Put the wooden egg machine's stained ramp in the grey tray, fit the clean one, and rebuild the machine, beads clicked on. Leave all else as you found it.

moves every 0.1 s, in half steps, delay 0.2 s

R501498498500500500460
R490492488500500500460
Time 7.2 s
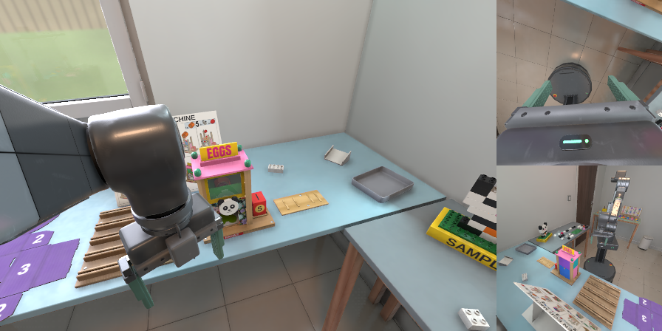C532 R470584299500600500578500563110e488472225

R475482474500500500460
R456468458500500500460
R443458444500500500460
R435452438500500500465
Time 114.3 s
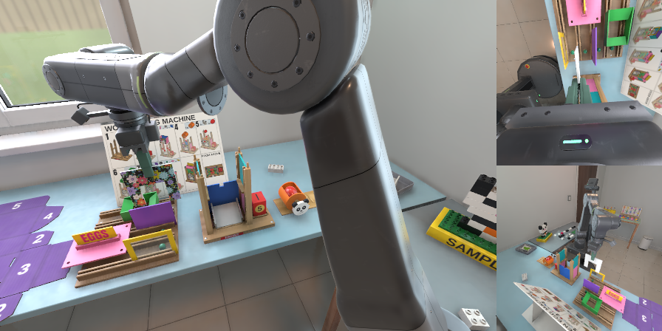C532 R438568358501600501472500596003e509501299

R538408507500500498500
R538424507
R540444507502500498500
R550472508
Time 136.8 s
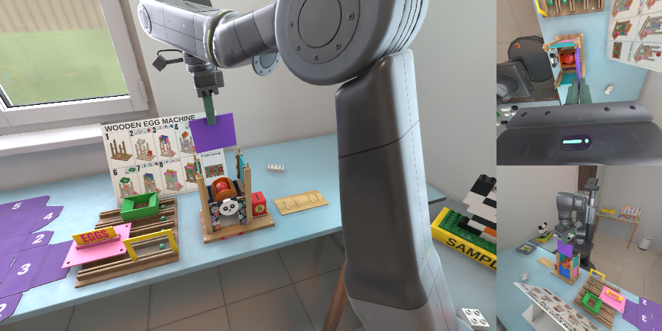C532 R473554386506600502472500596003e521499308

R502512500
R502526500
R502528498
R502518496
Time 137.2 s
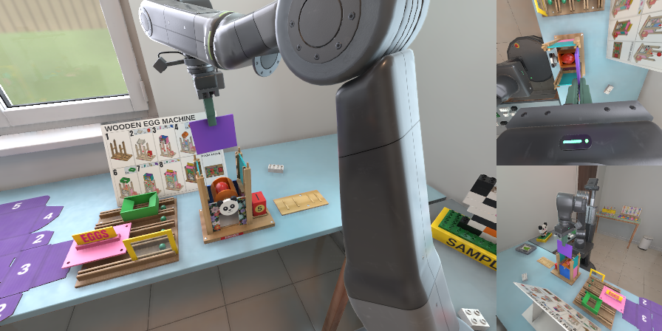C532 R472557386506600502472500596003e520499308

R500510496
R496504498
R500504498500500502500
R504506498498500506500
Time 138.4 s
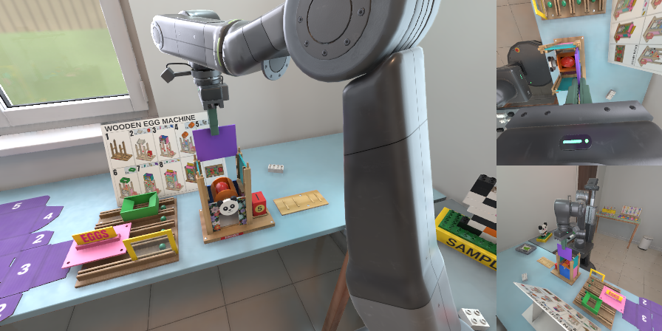C532 R473565386501600500472500596003e522498308

R502566500
R502566498
R502558498
R502542498
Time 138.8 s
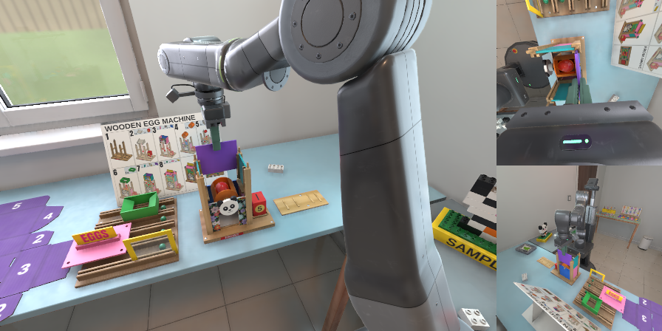C532 R473577386500600500472500596003e521499309

R502528498500500500516
R502512498
R502502498
hold
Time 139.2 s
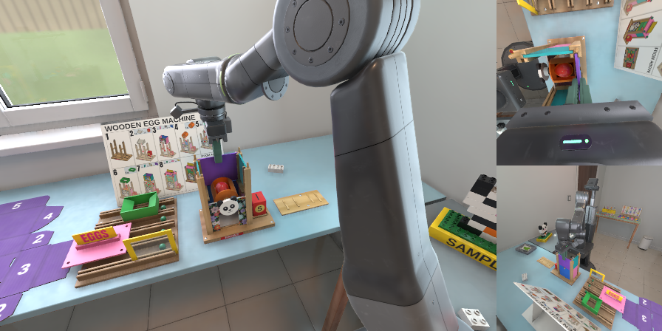C532 R473584386500600500472500596003e520500310

hold
hold
hold
hold
R502474498
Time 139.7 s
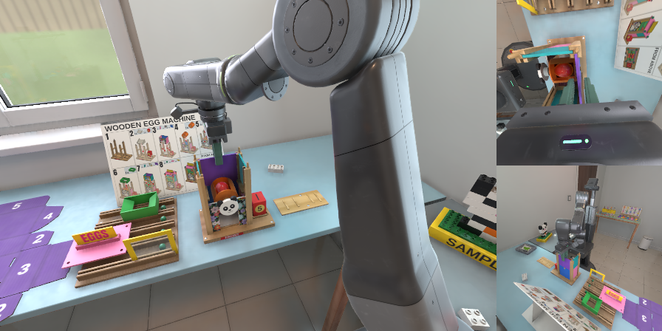C532 R473584386500600500472500596019e520500310

R498452498
R484440495
R464442493
R441460489
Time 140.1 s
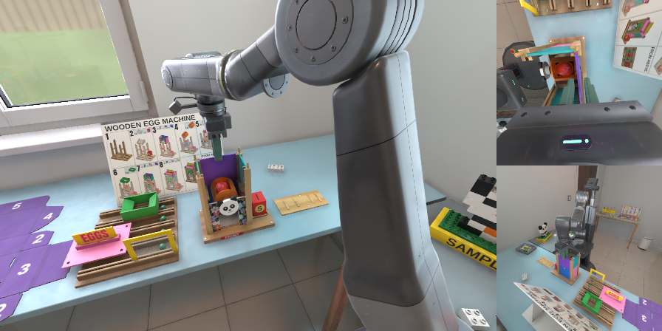C532 R473578386500600500472500596019e520500309

R423484486
R429496486
R445498490
R456508493
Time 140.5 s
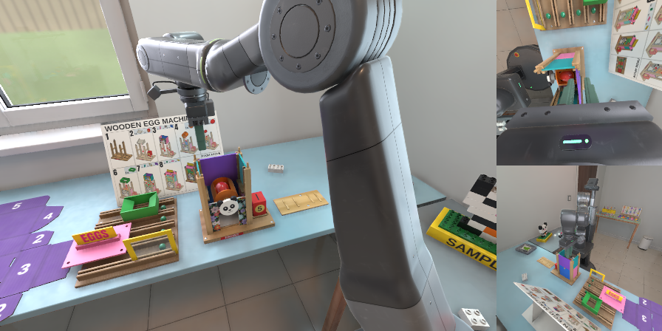C532 R459571384500600500472500596019e513503310

R458526493
R447546490
R435560487
R429568486
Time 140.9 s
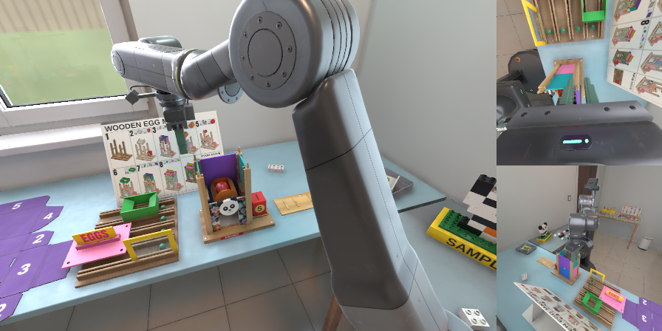C532 R448575382500600500472500596019e506507312

R429570488
R429570488
R429570486
R429570486
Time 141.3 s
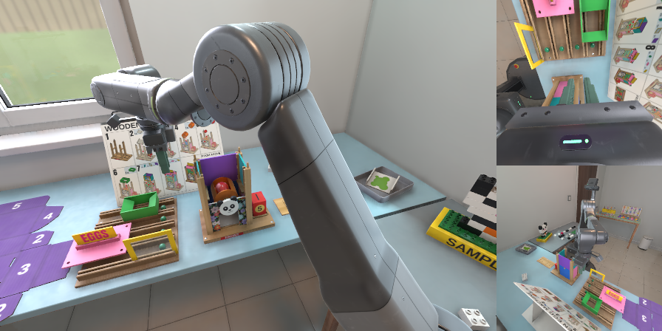C532 R431592380501600500472501596019e494515315

R429568488
R433564489
R441558489
R458544493
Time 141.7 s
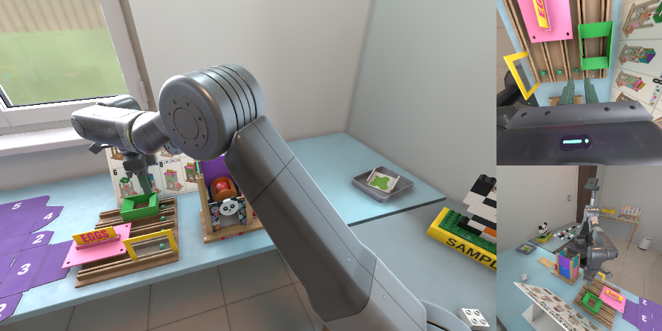C532 R417605377501600500472501596019e482527317

R474528494
R488512497
hold
R502498500
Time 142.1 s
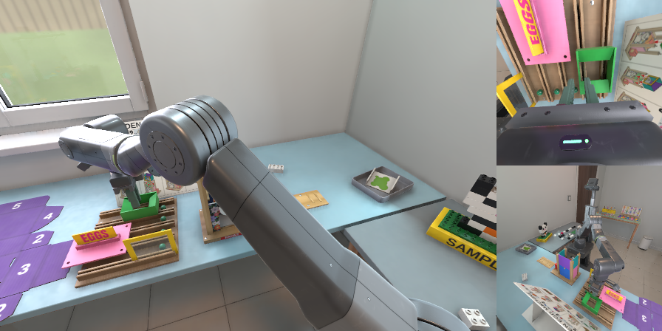C532 R408614376500600500472500596019e477533318

hold
hold
R502516498
R504532498
R502534498
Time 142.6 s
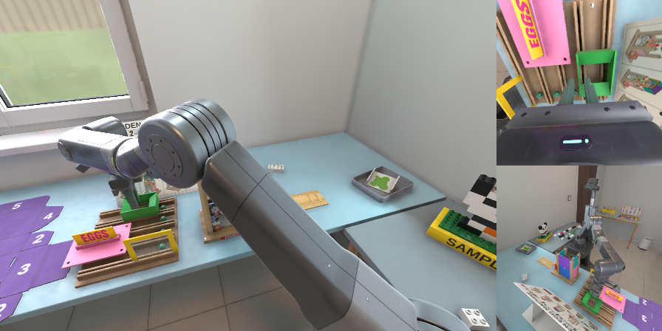C532 R408615376500600500472500596019e476534318

R502526498
R502514500
hold
hold
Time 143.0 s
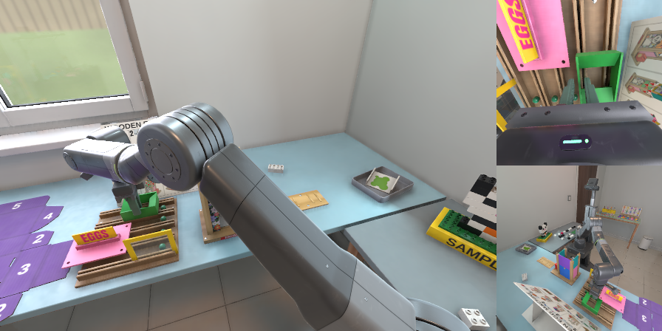C532 R408622376500600500472500596019e475535319

R502498498500500500481
hold
hold
hold
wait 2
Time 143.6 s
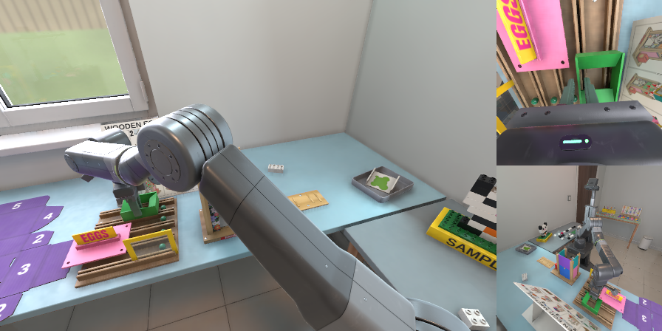C532 R408622376500600500472500596003e475536319

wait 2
R508476499
R516450497
R533428495
R549418492
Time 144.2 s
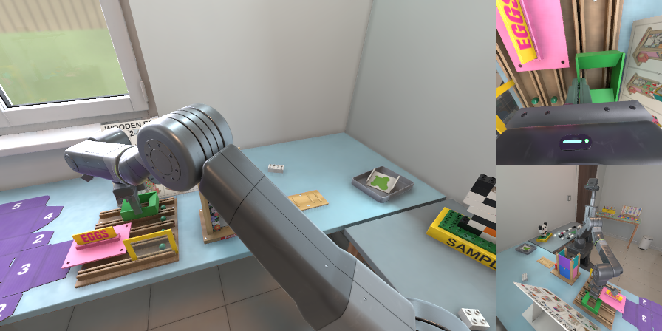C532 R409619376500600500472501596002e477533318

R559412491
R561412491
R561414491
R563414491
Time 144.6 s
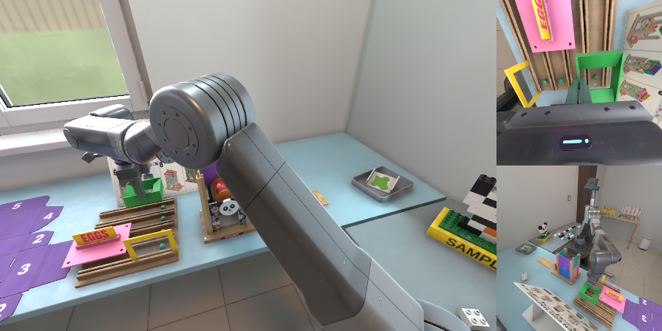C532 R419602375500600500472500596002e488520314

R563414491
R561414491
R561414491
R563416493
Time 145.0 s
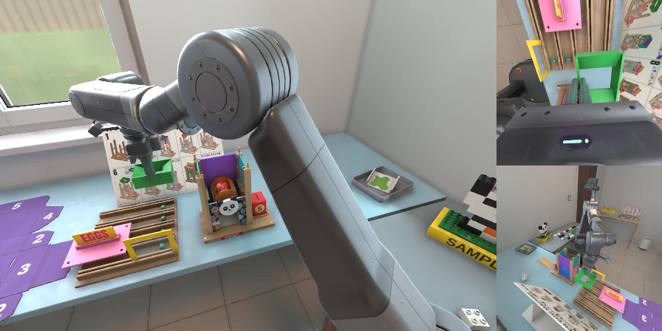C532 R432583373500600500472500596002e500509309

R569420491
R575430490
R585454487
R591478487
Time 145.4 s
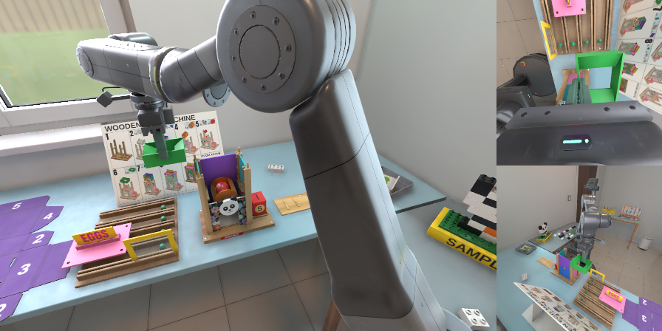C532 R446566371500600500472500596002e512501304

R597498488
R599512486
R591524487
R577530490
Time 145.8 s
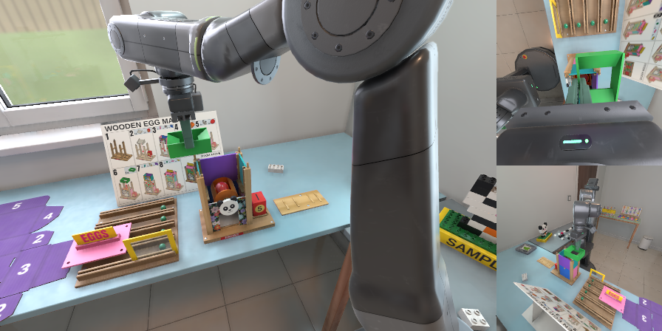C532 R468564368500600500472500596002e526494297

R547534494
R522532496
R506520498
hold
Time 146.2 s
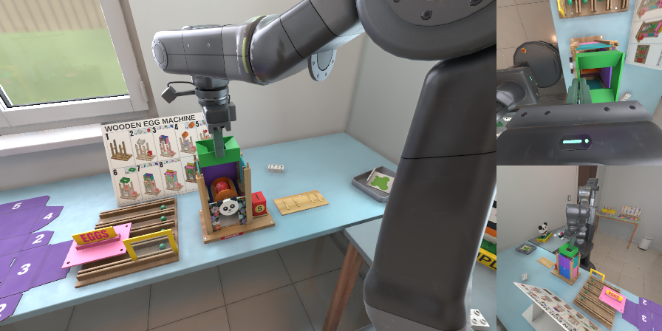C532 R479570367500600499472500596002e532492294

hold
hold
R500504498
R500510498
R500512500
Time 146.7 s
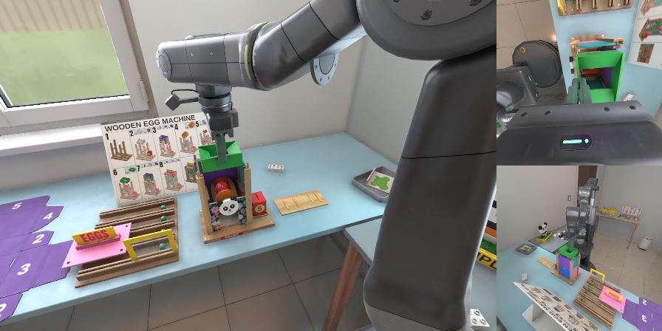C532 R479572367500600500472500596002e532492294

R502510500
hold
R502500498
hold
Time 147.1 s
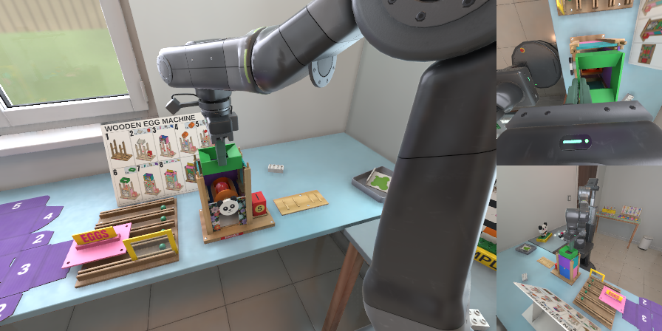C532 R479574367500600500472501596002e531493295

hold
R502520498
R502542500
R500556502
R500560502
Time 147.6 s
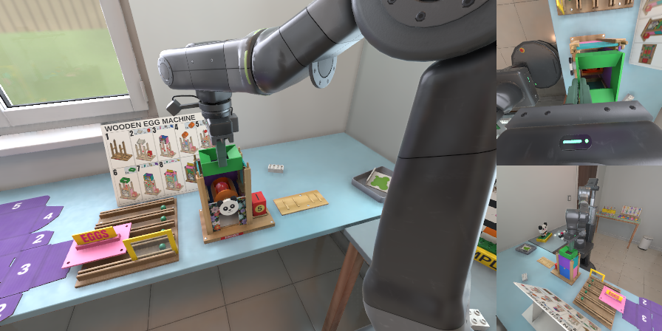C532 R479579367500600500472501596002e530493295

R500558500
R502552500
R502538500
R502524500502500500516
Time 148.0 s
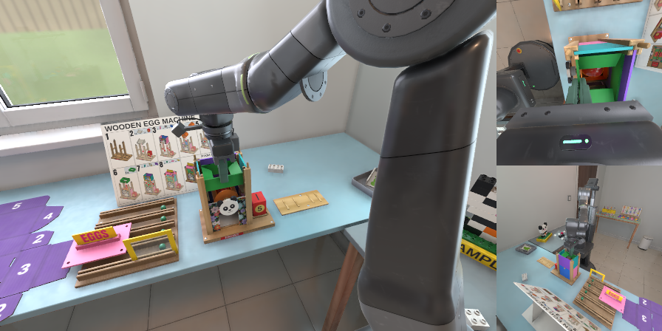C532 R479590367500600499472501596002e527495299

R502512498
hold
hold
hold
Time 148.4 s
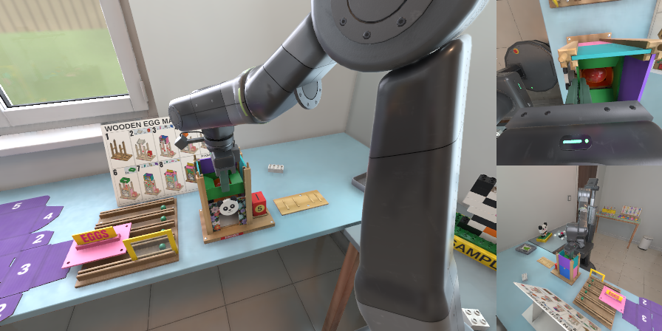C532 R479595367500600500472500596002e526495299

hold
hold
hold
R502476500
R500448500
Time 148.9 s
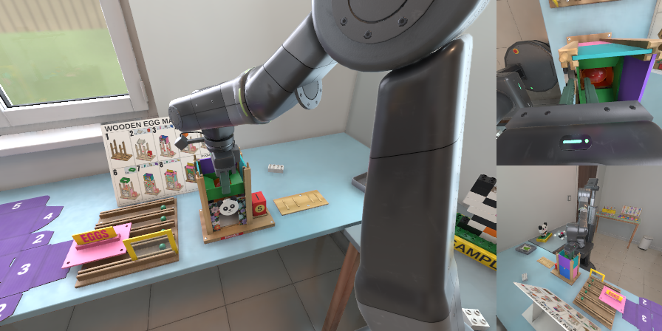C532 R479595367501600500472500596018e526495299

R502420498
R500406496
R494404496
R485414491500500500504
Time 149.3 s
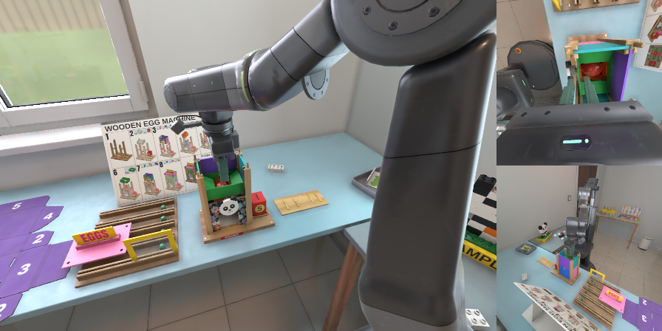C532 R479580367500600500472500596018e530493296

R460444477
R435476463
R419506455
R415526453
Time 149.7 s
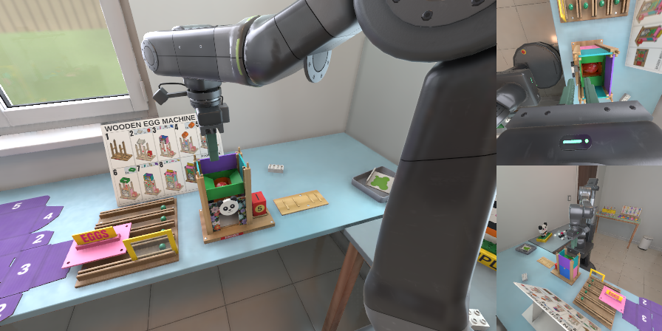C532 R468567362500600501472500596022e529493293

R419544455
R427558460
R437570465
R440576467
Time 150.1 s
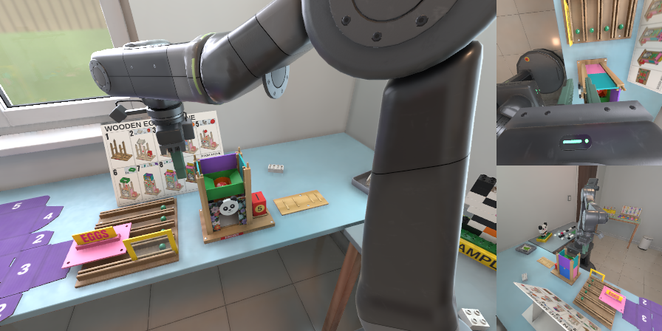C532 R451578353501600501472500596022e520496294

R442578467
R442576467
R446572470
R452564474
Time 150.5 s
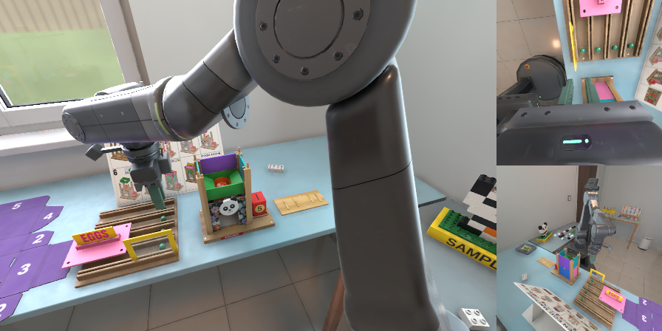C532 R439593347501600500472500596022e508500295

R466548479
R479532486
R492516493
R500504498
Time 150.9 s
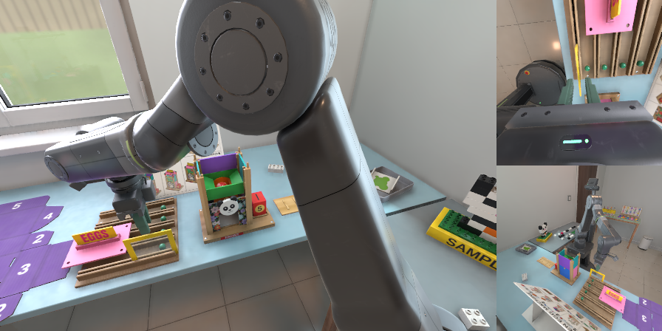C532 R431604342501600500472500596022e500505296

hold
hold
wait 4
R502518500
R502536500
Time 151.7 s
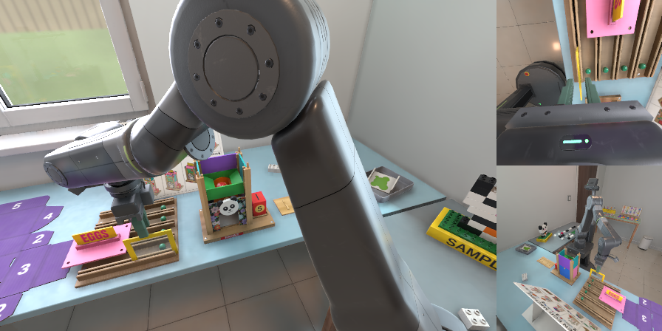C532 R431605342500600500472500596022e500505296

R502538500
R502526500
R504514498
hold
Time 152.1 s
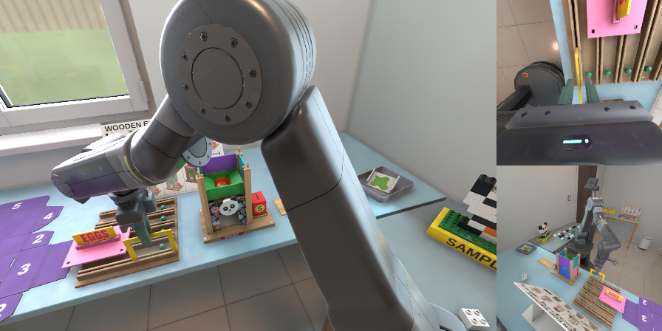C532 R431613342500600500472500596022e497507297

hold
R500498500500500502477
hold
hold
hold
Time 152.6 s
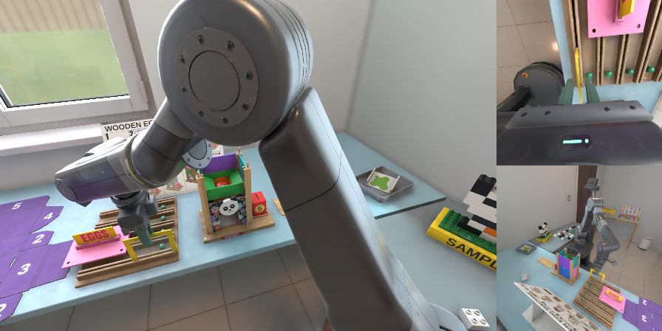C532 R430613342500600500472500596022e497507297

hold
hold
hold
hold
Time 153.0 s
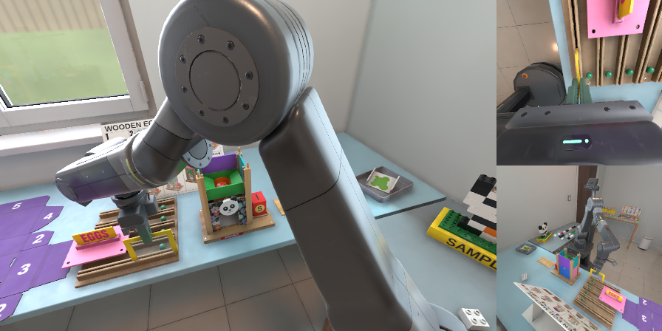C532 R430613342500600500472500596003e497507297

R504472498
R506442500
R516414505500500500500
R527400512500500498500
R541394519
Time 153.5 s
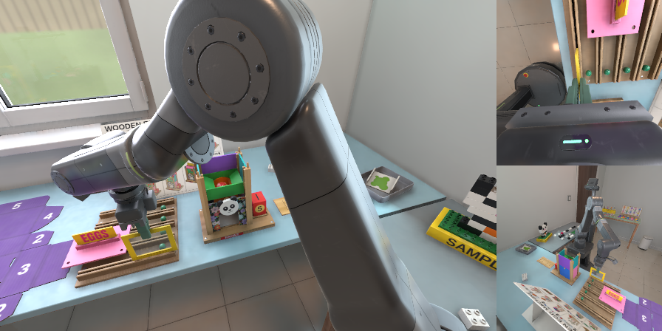C532 R432603343500600500472500596003e502504296

R550398524500500498500
R554400524500500496500
R552400524
R552402524
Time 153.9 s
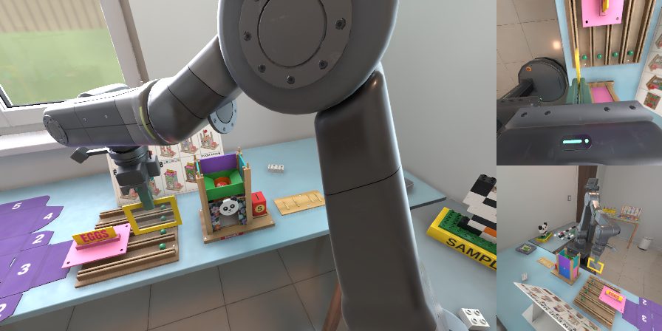C532 R440583347501600500472500596003e513498294

R554402526500500498500
R558404529500500496500
R562412529
R568440531502500498500
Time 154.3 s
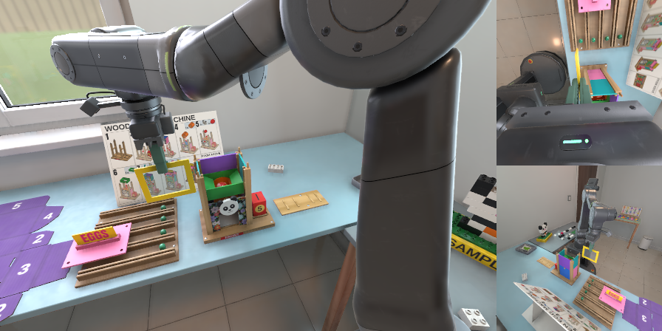C532 R451562352502600501472500596003e521495293

R575468536502500498500
R581494539
R583508541500500498500
R568514531
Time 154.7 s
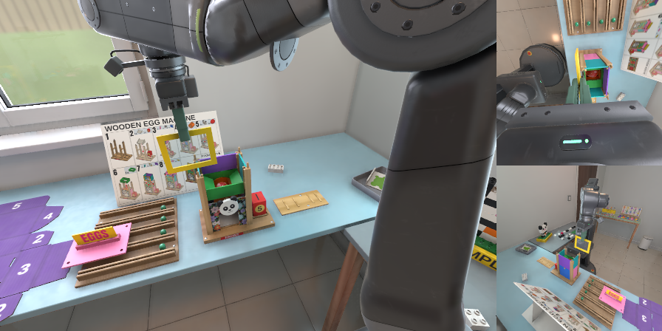C532 R466551360504600501472500596003e529493292

R544514522
R521508510502500498500
hold
hold
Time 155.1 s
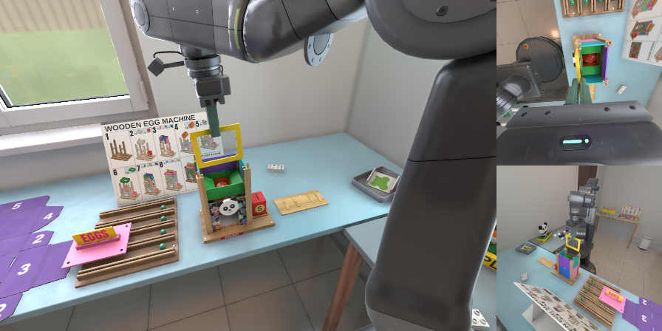C532 R478554366505600501472500596003e533492292

hold
hold
hold
R500514498
R500528498
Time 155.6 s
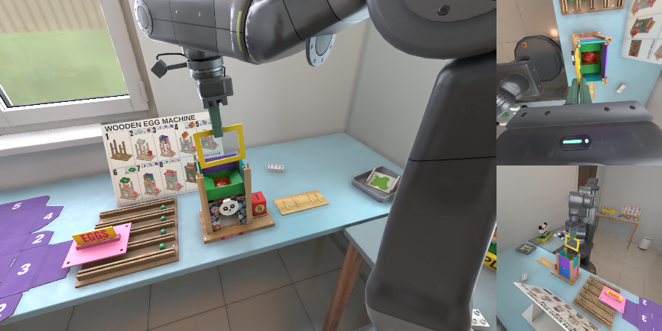C532 R478554366505600502472500596003e532492292

R500528498
R500520498
R498510498
R498504498
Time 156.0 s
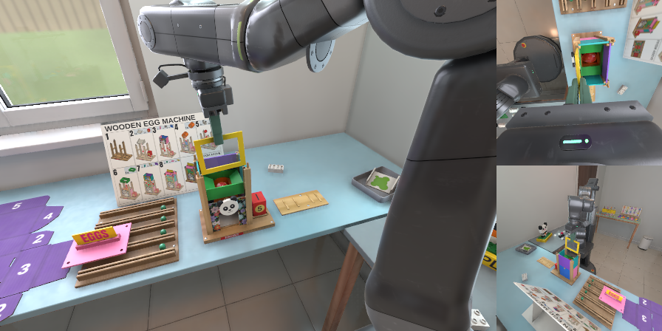C532 R478559366505600502472500596003e532492292

R500504498498500504500
R504506500498500506500
R506506500497500508500
R506506500499500508500
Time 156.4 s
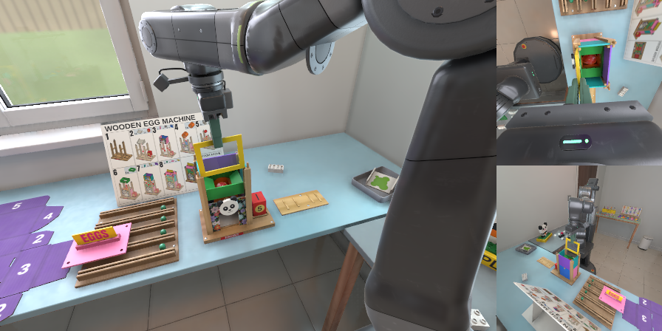C532 R478561366503600501472500596003e532492293

hold
R502500498500500502500
hold
hold
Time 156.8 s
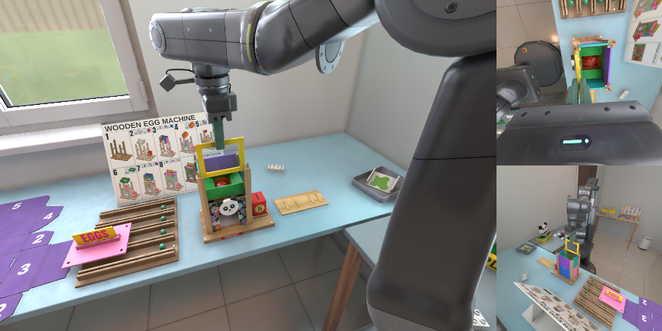C532 R479562366500600500472500596003e534492292

hold
hold
R500500498
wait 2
R502518498
R502540500
R504558500
R504566500
R502566498
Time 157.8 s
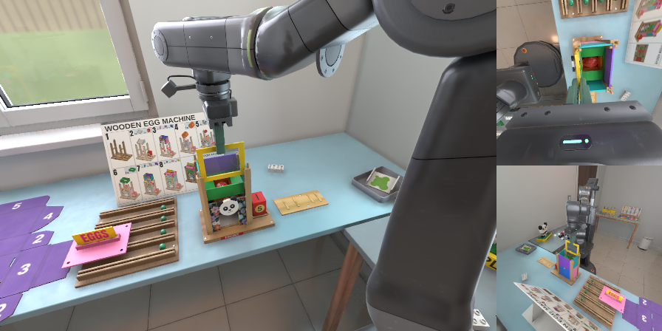C532 R479570366499600500472500596003e533492293

R502558498
R502544500
R502528500500500498516
R502512498
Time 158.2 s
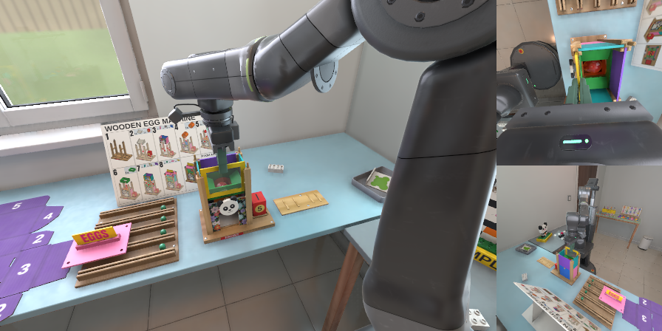C532 R479581366499600500472500596003e530493295

R502502498500500500500
hold
hold
hold
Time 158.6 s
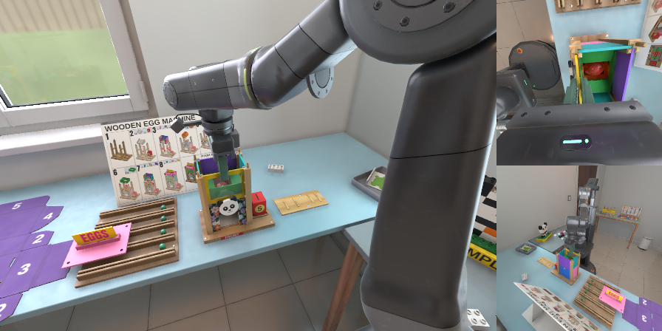C532 R479584366500600500472500596019e530493296

hold
hold
R500472498
R498446498
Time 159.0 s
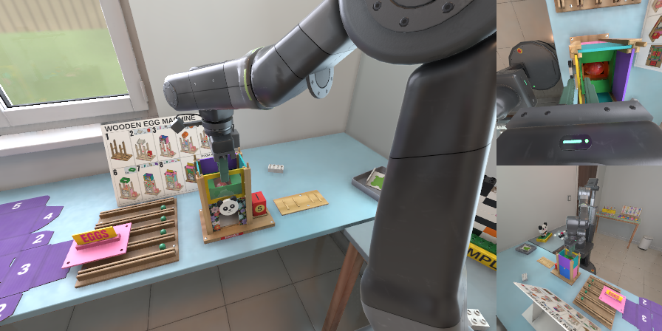C532 R479584366500600500472500596019e530493296

R486440497
R468450493500500500513
R441468489
R417486485
